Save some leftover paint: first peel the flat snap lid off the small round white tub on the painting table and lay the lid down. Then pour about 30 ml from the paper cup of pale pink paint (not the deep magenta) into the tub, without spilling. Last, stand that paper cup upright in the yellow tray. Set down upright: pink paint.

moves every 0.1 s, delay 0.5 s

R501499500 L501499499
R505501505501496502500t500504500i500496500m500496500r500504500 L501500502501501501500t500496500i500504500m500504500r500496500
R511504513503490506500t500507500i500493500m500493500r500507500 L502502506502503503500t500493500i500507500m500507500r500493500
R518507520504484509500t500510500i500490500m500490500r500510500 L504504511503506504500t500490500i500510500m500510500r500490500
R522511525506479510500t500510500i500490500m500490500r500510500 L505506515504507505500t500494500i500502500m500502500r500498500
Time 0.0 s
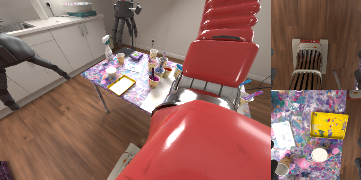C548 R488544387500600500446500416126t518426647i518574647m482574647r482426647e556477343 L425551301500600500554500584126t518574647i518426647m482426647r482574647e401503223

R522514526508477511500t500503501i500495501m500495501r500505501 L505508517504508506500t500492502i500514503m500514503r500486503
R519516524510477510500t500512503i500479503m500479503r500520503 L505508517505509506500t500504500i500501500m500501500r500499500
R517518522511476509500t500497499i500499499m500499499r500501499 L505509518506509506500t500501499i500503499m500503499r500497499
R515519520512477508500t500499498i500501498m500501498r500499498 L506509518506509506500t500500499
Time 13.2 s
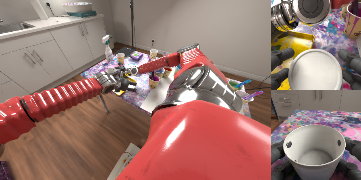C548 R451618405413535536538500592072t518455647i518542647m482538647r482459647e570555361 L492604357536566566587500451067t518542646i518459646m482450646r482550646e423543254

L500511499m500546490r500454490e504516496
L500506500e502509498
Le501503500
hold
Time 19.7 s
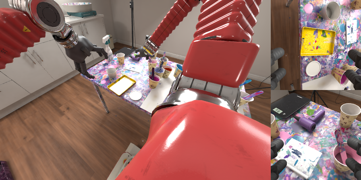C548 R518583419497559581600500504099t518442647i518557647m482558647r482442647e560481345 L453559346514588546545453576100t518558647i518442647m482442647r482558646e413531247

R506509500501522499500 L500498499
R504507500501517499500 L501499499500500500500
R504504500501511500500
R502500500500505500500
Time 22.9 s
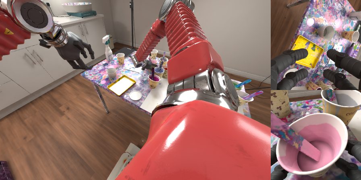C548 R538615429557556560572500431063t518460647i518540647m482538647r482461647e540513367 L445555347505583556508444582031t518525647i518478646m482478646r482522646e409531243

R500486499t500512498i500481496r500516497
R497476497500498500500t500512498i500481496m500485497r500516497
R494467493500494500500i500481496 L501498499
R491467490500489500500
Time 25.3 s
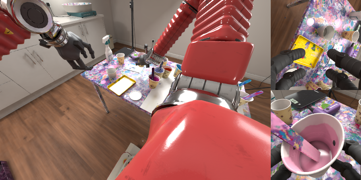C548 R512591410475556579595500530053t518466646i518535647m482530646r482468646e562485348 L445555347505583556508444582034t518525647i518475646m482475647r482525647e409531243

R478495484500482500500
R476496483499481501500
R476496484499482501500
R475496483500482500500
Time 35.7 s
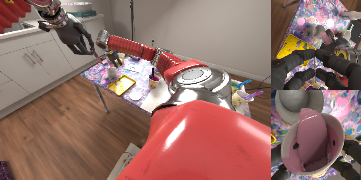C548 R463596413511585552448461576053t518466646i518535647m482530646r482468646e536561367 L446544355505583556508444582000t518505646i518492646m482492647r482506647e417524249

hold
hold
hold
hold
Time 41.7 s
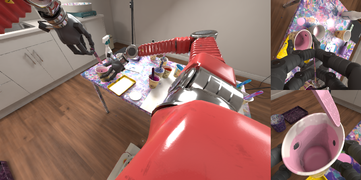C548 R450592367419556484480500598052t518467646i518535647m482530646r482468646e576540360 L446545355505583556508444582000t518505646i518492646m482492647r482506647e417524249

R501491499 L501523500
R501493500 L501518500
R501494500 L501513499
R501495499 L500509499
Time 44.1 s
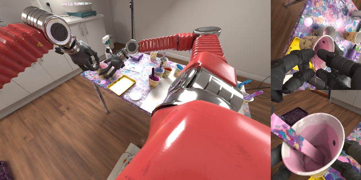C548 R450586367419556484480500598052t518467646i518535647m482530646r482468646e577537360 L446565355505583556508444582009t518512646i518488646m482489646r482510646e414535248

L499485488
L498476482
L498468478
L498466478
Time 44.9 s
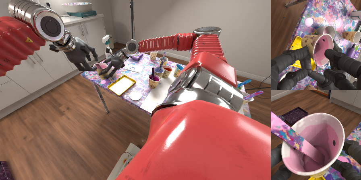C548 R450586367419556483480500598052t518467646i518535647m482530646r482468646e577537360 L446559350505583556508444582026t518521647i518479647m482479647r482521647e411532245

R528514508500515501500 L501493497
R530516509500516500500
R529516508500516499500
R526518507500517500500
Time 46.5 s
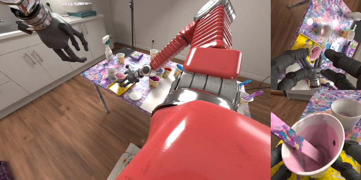C548 R474612376421556526531500595052t518467646i518535647m482530646r482468646e574516359 L445542340505583555508444583026t518521647i518479647m482479647r482521647e407524241

hold
hold
hold
hold
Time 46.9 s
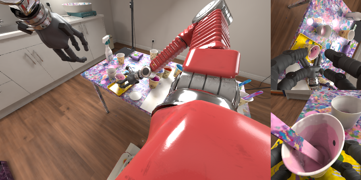C548 R474614376421556526532500595052t518467646i518535647m482530646r482468646e574518359 L445542340505583555508444583026t518521647i518479647m482479647r482521647e407524241

hold
R501493500
R500487500
R499479501500502500500
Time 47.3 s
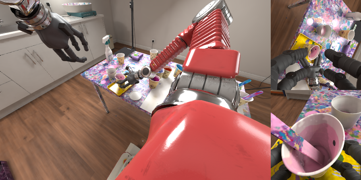C548 R474614376421556526532500595052t518467646i518535647m482530646r482468646e574518359 L445542340505583555508444583026t518521647i518479647m482479647r482521647e407524241

R498474503500506500500
R496473507500512500500
R494476509500516500500
R494481510500518500500
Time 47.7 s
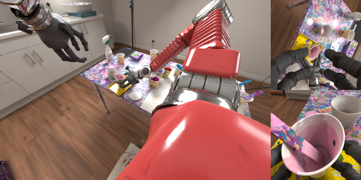C548 R474613376421556526532500595052t518467646i518535647m482530646r482468646e573517359 L445542340505583555508444583026t518521647i518479647m482479647r482521647e407524241

R494485510501518500500
R494486511501519500500
R495487511500519500500
R497490511500519500500
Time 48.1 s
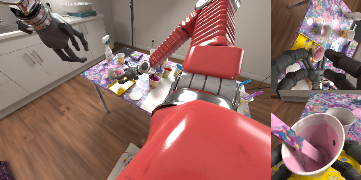C548 R473604378424556534541500591052t518467646i518535647m482530646r482468646e569506357 L445542340505583555508444583026t518521647i518479647m482479647r482521647e407524241

R499492512500519500500
R501494513500519500500
R503496513500518500500
R505499514500519500500
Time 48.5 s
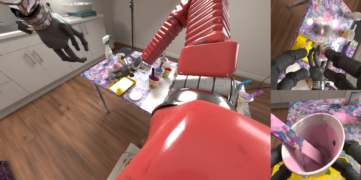C548 R471597384437556553564500577052t518467646i518535647m482530646r482468646e557497358 L445542340505583555508444583026t518521647i518479647m482479647r482521647e407524241

R507502514500518500500e481506504
R510504515501518500500
R513506515501519500500
R514508515500519501500
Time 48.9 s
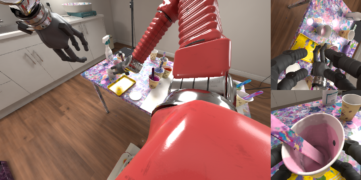C548 R471594389454556569583500555052t518467646i518535647m482530646r482468646e545494358 L445542340505583555508444583026t518521647i518479647m482479647r482521647e407524241

R515510516500518501500
R516511517500518500500
R516512516500518500500
R515518515500518500500
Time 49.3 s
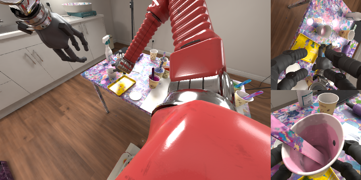C548 R473595395473557578594500533052t518467646i518535647m482530646r482468646e536495360 L445542340505583555508444583026t518521647i518479647m482479647r482521647e407524241

R514524513500515500500
R509523509500509500500
R504519504500504500500
R502514501
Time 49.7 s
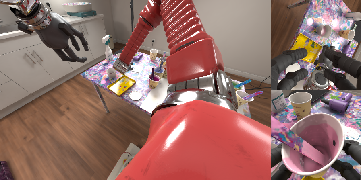C548 R481600404498556583600500502052t518467646i518535647m482530646r482468646e529500362 L445542340505583555508444583026t518521647i518479647m482479647r482521647e407524241

R501511500
R501505499500500500500
hold
R501499499
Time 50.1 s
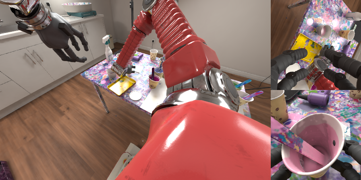C548 R487610410517556581598500480052t518467646i518535647m482530646r482468646e523508364 L445542340505583555508444583026t518521647i518479647m482479647r482521647e407524240

hold
Rm500486497
Rt500504499i500490498m500494499r500507499
Rt500490501i500506500m500510501r500491501
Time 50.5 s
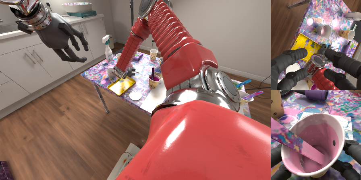C548 R487615410518556581598500479052t518467646i518535647m482530646r482468646e520511365 L445542340505583555508444583026t518521647i518479647m482479647r482521647e407524241

Rt500481500i500517500m500521500r500480500
Rt500481500i500519500m500523500r500479500
R500499500m500516499
Rt500496500i500506500m500507500r500494500
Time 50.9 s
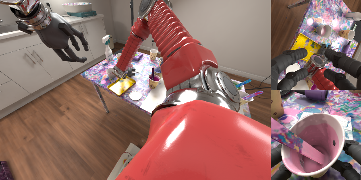C548 R487615410518556581598500479052t518467646i518535647m482530646r482468646e520512365 L445542340505583555508444583026t518521647i518479647m482479647r482521647e407524241

Ri500501500
R500497498
R498490490e502496499
R496480480m500499500e506491498
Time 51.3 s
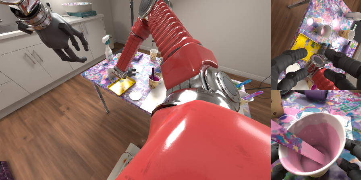C548 R487615410518556581598500479081t518451647i518548647m482547647r482453647e520512365 L445542340505583555508444583026t518521647i518479647m482479647r482521647e407524241

R495470473e516490499
R494462472e517485497
R489459478501495500500e512479493
R481461486503488500500e509478492
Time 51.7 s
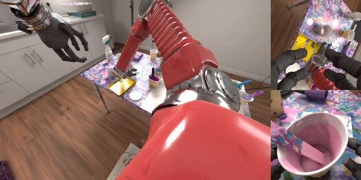C548 R487615410518556581598500479091t518447647i518554647m482554647r482447647e519511365 L445542340505583555508444583026t518521647i518479647m482479647r482521647e407524241

R475473495504481499500
R470485503504476500500
R468492507504474500500
R469495507504474501500
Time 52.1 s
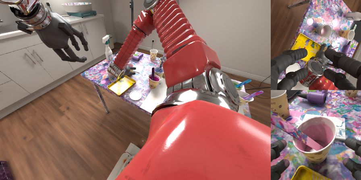C548 R485604399517556581598500479091t518447647i518554647m482553647r482447647e525506364 L445542340505583555508444583026t518521647i518479647m482479647r482521647e407524241

R469496507504475501500
R472497506504476502500
R477497506503480502500e515507504
R484497505502485501500e513507503
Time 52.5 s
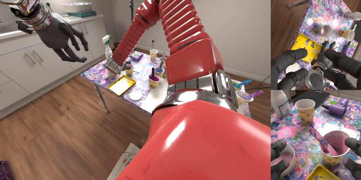C548 R475592396499553585600500501091t518447647i518554647m482553647r482447647e528499361 L445542340505583555508444583026t518521647i518479647m482479647r482521647e407524241

R491497502501491501500
hold
hold
R501499500
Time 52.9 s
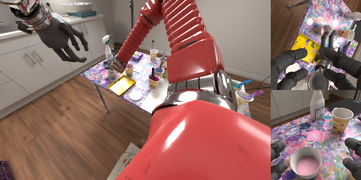C548 R459590400463547580591500542091t518447647i518553647m482553647r482447647e532499361 L445542340505583555508444583026t518521647i518479647m482479647r482521647e407524241

R500501500t500498500i500502500m500503500r500498500
R499512502t500496500i500503500m500504500r500496500
R498525505
R496537508t500498500
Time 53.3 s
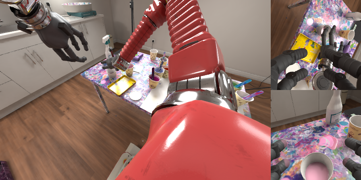C548 R454589401451545575584500555091t518447647i518553647m482553647r482447647e536500362 L445542340505583555508444583026t518521647i518479647m482479647r482521647e407524241

R496541508
R498538505
R499529502
R500522500
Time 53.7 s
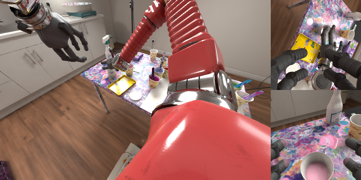C548 R453592401451545575584500554094t518445647i518555647m482555647r482445647e535502363 L445542340505583555508444583026t518521647i518479647m482479647r482521647e407524241

R501517499
R501508499
hold
R500498500
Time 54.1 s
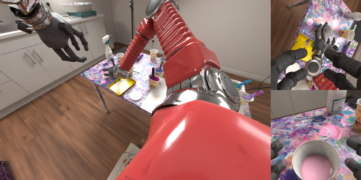C548 R452609404452545575584500554097t518443647i518556647m482557647r482443647e526514366 L445542340505583555508444583026t518521647i518479647m482479647r482521647e407524241

hold
Rt500503500i500499500m500499500r500501500
Rt500507500i500496500m500496500r500504500
Rt500510500i500493500m500492500r500508500
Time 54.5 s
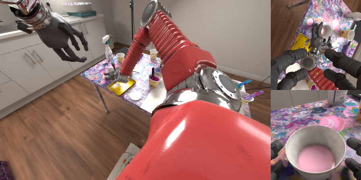C548 R452617404451545575584500554097t518443647i518556647m482557647r482443647e522520367 L445542340505583555508444583026t518521647i518479647m482479647r482521647e407524241

Rt500510500i500490500m500489500r500510500
Rt500507500i500489500m500489500r500511500
Rt500504500i500489500m500489500r500511500
Rt500504500i500489500m500489500r500511500
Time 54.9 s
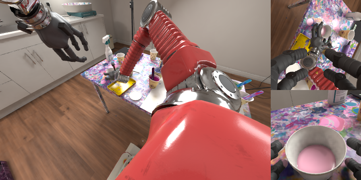C548 R451617405451545575584500554096t518444647i518556647m482557647r482443647e522520367 L445542340505583555508444583026t518521647i518479647m482479647r482521647e407524241

Rt500494500i500499500m500498500r500502500
Rt500499500i500494499m500495499r500505499
Rt500506500i500487499m500489499r500511499
R501497499t500511499i500482497m500484497r500517497
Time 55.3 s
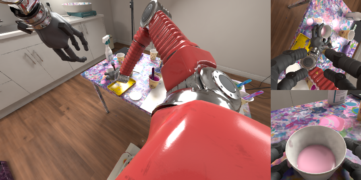C548 R451617405451545575584500554076t518455647i518546647m482546647r482453647e522520367 L445542340505583555508444583026t518521647i518479647m482479647r482521647e407524241

R501488499i500483498m500485498e508494500
R502476499t500508500r500517498e516485499
R507465496498497499500t500508500
R512460492495494498500
